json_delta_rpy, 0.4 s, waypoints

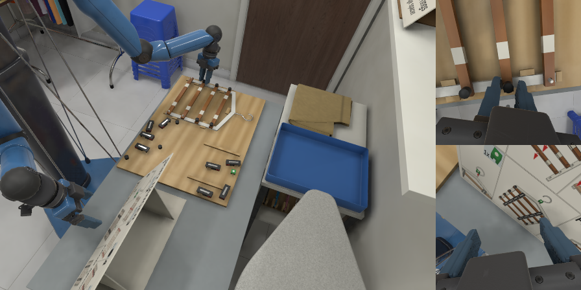R 365 -276 136, 33 29 -90, 75 -66 6, 94. L 416 518 44, -6 -20 -98, -95 31 -1, 26. Base. Camera 770 -510 920, -14 60 -78, 94 33 8

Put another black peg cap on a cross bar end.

{"right": {"position": {"x": 0.0, "y": 0.0, "z": -0.2}, "rotation": {"roll": -0.2, "pitch": 0.1, "yaw": -0.5}}, "left": {"position": {"x": 0.2, "y": -9.6, "z": 17.2}, "rotation": {"roll": -0.2, "pitch": 0.1, "yaw": 0.1}}, "base": {"forward": -0.1, "left": -0.1, "turn_left": 0.0}}
